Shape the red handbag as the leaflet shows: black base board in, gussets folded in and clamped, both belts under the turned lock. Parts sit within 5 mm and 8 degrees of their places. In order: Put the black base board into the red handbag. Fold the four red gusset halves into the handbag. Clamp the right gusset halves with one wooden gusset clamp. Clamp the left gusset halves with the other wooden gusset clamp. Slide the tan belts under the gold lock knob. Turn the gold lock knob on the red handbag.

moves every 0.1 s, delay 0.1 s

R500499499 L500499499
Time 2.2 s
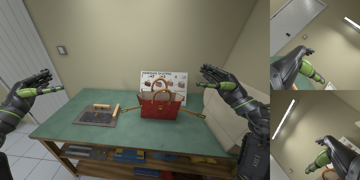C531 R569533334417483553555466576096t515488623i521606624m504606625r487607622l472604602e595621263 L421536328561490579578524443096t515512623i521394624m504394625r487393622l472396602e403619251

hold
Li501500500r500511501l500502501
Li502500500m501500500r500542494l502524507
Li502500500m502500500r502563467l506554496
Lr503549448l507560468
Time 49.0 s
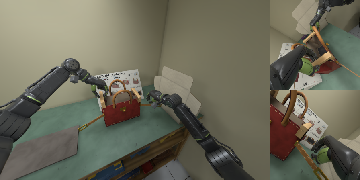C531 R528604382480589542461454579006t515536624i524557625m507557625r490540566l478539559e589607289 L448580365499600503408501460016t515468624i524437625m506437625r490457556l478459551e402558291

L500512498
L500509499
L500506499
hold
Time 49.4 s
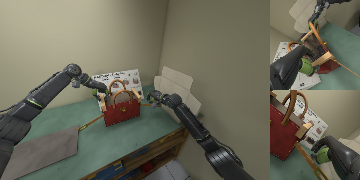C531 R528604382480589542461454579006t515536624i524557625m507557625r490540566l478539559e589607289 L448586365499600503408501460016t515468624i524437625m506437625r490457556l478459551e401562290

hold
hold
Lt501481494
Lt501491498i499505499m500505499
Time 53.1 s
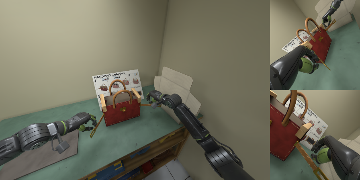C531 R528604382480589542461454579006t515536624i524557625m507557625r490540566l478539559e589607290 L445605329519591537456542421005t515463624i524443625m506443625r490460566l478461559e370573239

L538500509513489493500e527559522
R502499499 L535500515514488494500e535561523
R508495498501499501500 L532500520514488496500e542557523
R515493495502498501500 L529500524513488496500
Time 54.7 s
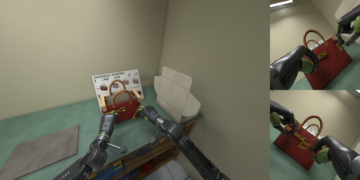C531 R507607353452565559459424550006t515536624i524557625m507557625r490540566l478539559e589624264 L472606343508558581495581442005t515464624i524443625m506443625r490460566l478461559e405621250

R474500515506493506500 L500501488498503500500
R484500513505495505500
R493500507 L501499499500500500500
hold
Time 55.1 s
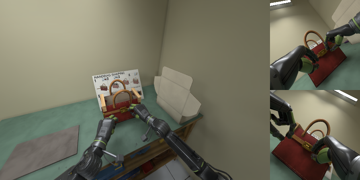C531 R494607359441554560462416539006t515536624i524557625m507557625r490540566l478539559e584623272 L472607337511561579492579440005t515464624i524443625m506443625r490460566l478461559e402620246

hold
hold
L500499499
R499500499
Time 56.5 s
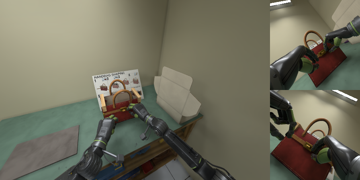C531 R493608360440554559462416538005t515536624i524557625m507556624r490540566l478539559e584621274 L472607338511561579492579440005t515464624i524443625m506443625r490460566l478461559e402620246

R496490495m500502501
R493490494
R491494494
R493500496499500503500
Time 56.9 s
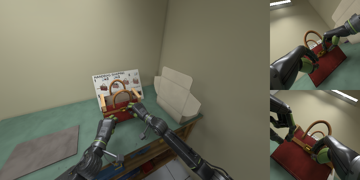C531 R491605359440554559462416539006t515536624i524557625m507557625r490540566l478539559e582622274 L472607337511561579492579440005t515464624i524443625m506443625r490460566l478461559e402620246

R497506497497501507500
R500509498495501511500
R501510499494500514500
R500511499494500514500
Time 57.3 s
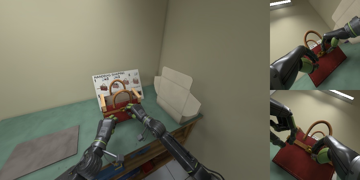C531 R489606358435550557471414542007t515536624i524559626m507558625r490540566l478539559e578626271 L472607338511561579492579440005t515464624i524443625m506443625r490460566l478461559e402620246

R498511499494500513500i500497500
R496510499495500510500i499495499
R495508499496500506500i499494499
R495506499498499503500i499492498
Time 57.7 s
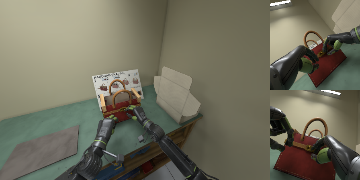C531 R489609358426541554488413549009t515536624i524562627m507558625r490540566l478539559e576628267 L472607338510561579492579440005t515464624i524443625m506443625r490460566l478461559e402620246

hold
hold
hold
R511497490500501499500t500494500i501508500m500506500 L504500493502502500500t500506500i500494500m500494500
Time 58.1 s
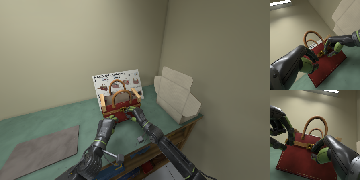C531 R488611358425540553490414550005t515536624i523554625m507558625r490540566l478539559e576628267 L472607337511561579492579440005t515464624i524443625m506443625r490460566l478461559e402620246

R523497481501501497500t500482500i501518500m500518500 L507501487504505499500t500518500i500482500m500482500
R532497474504499492500t500482500i500521500m500518500 L511502481505507498500t500518500i500481500m500482500
R536496471507497488500i500515501 L514502479506507498500e496501483
R537496470507496485500 L514502479506507499500m500495500e497501483
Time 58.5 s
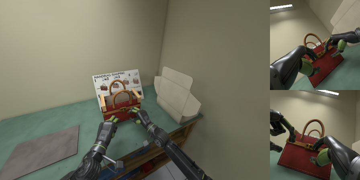C531 R497610351427543554485414548035t515522624i524570625m507573625r490540566l478539559e585627261 L475608333516557581490582444035t515478625i524428625m506428625r490460566l478461559e401621241

R535496471507496485500 L513502481506508499500i500499500e498502483
R528497475506497488500 L510502484505506499500e499502485
R521498481505497491500 L507502488503504499500e500501489
R511498490503498495500 L503501494502503499500
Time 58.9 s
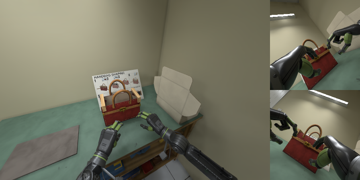C531 R511609339434551555465414538045t515517624i524577626m507577625r490540566l478539559e606616255 L480609325525550583486587452045t515483624i524423625m506423625r490460566l478461559e400622234

hold
hold
hold
hold
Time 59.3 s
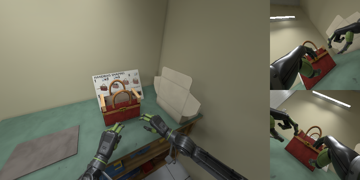C531 R514609337436553556461415535045t515517624i524577626m507577625r490540566l478539559e611612253 L481609324528548583485588454045t515483624i524423625m506423625r490460566l478461559e400622233

L500499499
hold
hold
hold
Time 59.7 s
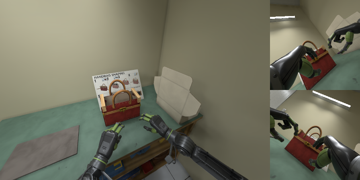C531 R514609337436553556461415535045t515517624i524577626m507577625r490540566l478539559e611612254 L481609324528548583485588454045t515483624i524423625m506423625r490460566l478461559e400622233

hold
hold
hold
hold
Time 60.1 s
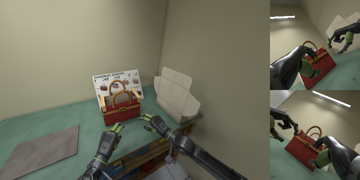C531 R514609337436553556461415535045t515517624i524577626m507577625r490540566l478539559e611612254 L481609324528548583485588454045t515483624i524423625m506423625r490460566l478461559e400622233

done
